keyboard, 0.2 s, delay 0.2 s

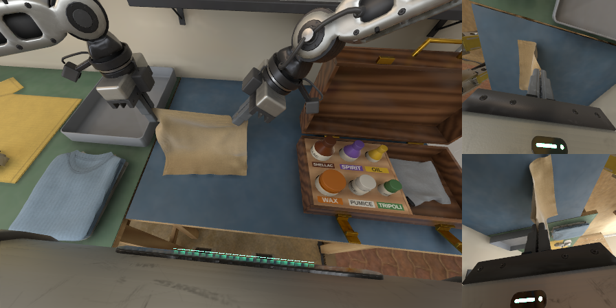R 17 306 289, -53 85 5, -10 0 -100, 2. L -191 318 310, 14 99 -2, 9 1 100, 2. Base. Head 5 58. Camera 486, 0 85 53, 100 0 0

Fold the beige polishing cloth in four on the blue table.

R> f12 w11 x2 L> d1 f13 w11 x2
